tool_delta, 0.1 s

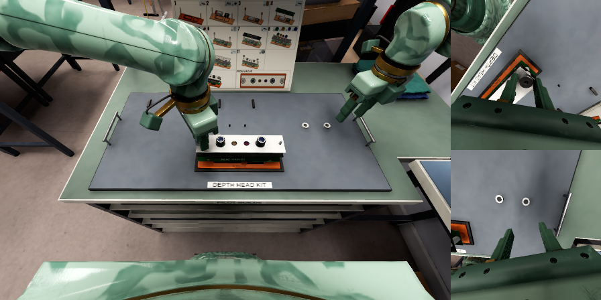R 333 341 324, -1 100 1, 95 1 32, 50. L -61 348 246, 0 100 0, -50 0 87, 32. Base. Head 0 58. Camera 452, 0 85 53, 100 0 0

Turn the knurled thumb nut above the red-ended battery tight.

R500500500 L500500500500500448500 E500499
